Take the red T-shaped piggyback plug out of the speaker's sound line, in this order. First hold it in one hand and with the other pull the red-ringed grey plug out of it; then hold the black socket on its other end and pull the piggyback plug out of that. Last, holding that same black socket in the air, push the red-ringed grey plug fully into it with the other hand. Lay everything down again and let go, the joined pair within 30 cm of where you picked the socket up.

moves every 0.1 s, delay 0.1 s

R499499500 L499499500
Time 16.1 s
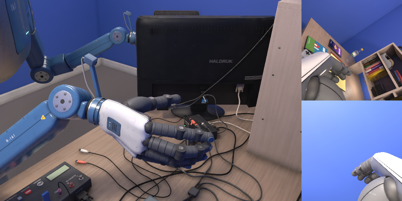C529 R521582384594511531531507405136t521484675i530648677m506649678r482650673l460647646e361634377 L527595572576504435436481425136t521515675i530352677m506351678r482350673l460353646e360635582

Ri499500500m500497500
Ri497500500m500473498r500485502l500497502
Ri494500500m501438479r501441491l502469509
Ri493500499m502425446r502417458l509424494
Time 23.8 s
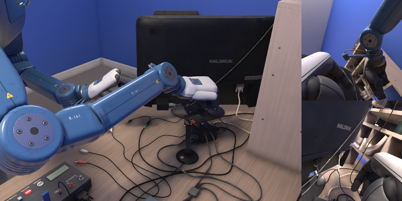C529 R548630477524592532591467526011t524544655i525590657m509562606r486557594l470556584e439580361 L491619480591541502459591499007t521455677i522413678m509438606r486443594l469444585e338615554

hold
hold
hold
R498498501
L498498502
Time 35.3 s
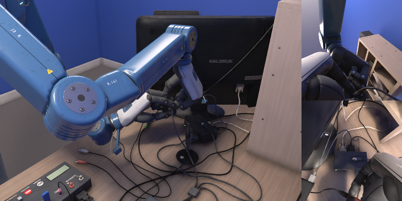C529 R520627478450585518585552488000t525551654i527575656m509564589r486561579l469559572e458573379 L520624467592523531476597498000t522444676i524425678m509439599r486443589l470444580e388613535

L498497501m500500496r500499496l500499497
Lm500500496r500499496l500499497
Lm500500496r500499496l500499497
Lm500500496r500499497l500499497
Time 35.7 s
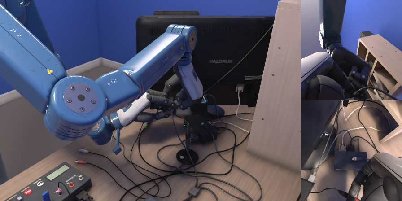C529 R520627478450585518585552488000t525551654i527575656m509564589r486561579l469559572e458573379 L520624467592523531476597498000t522444676i524425678m509438594r486442583l470442576e387613536

hold
Lm500499497r499498498l500499498
hold
Lm500498498r499498499
hold
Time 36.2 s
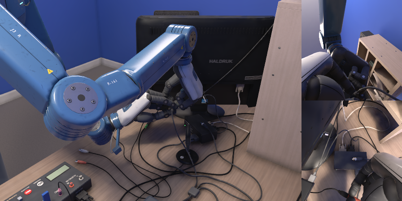C529 R520627478450585518585552488000t525551654i527574656m509564589r486561579l469559572e458573379 L520624467592523531476597498000t522444676i524425678m509436589r485440580l469441572e387613536

hold
hold
L498497501
Rt501515494i504481485
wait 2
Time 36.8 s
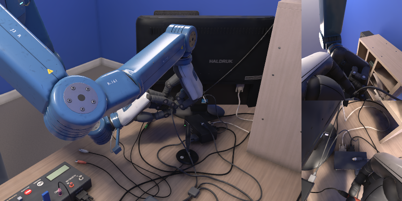C529 R520627478450585518585552488000t525551654i527574656m509564589r486561579l469559572e458573379 L519623467592523531476597498000t522444676i524425678m509436589r485440580l469441572e387613536

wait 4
L499499500
R499499501
L499498498e506498500
L498498497e509498501
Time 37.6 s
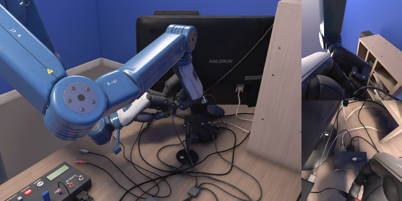C529 R520627478450585518585552489000t525551654i527574656m509564589r486561579l469559572e458573379 L519624467592523531476597498000t522444676i524425678m509436589r485440580l469441572e388612536

L498498496e511497501
L498498495e510497500
L498497494e511496499
L498498493e511497499
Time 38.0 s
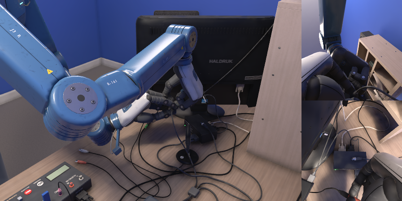C529 R520627477450585518585552488000t525551654i527574655m509564589r486561579l469559572e458573379 L520624466592523531477597498000t521444676i524425677m509436589r485440580l469441572e392611537

L497498494i505527486r500499499e510497499
L497499495e509497499
Rt500514495i504482486 L499498497t501501501i499497501m500502517r500503514l501504512
Rt499509497i503486489m500501499r499501499l500501499 Lt503489496i501510496m500502513r500503511l501503510
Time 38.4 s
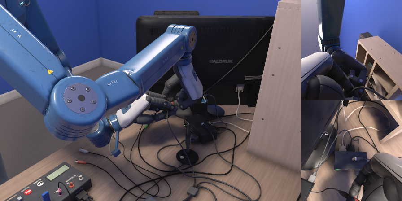C529 R520627478450585518585552488000t525551654i527574655m509564589r486561579l469559572e458573379 L519623464592523531477597498000t520442675i524428677m509436589r486439580l469441573e395610536

Rt499505499i502490493m500501498r499501498 L499499500t505477491i504522490m500500505r500501504l501501504
Ri501491493m500501499r500500499 Lt506469486i506530485m500500495r500500496l501499496
Rl501499501 Lt506470487r500500496
Rm500500501 Lt506470487m500500496r500499496l501499497
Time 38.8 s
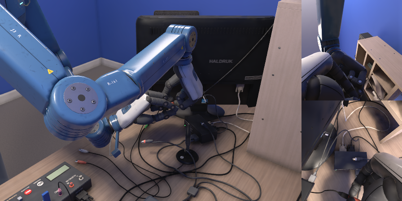C529 R520627478450585518585552489000t524550655i527574655m509565587r486562578l468560571e458573379 L519623463592523531477597498000t519441675i524427677m509438597r486442587l470443578e395610536

Lm500500496r500499496l501499497
Lt505474489i505525488m500500496r500499496l500499497
Rt501507498r499500500 Lt505481492i504518492m500500496r500499496l500499497
L499500501t504489496i503510496m500499496r500499496l500499497
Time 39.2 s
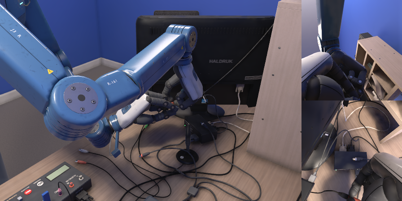C529 R520627478450585518585552489000t524550655i527574655m509565588r486561579l469559572e458573379 L519623463592523531476597498000t519441675i524427677m509438593r486441582l470442575e395610536

Rt501508497i502491494 Lt502497498i500503499m500499496r500499496l500499497
Lt500504500i497497501m500499496r499499497l500499497
Li499497501m500499500r499498500l500500501
Lm500500504r500500504l501501504
